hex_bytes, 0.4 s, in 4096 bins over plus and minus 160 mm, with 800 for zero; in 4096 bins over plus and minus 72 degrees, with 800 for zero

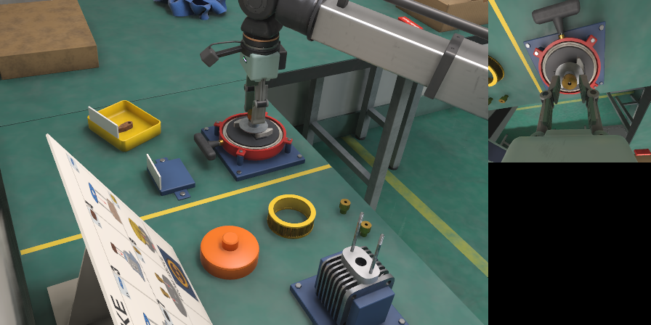R 55 552 868, 0 100 0, -29 0 96, 33. Base. Camera 643, 4 62 79, 100 -6 0

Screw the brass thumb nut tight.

8008008007FC7FF2AAA6A800800800
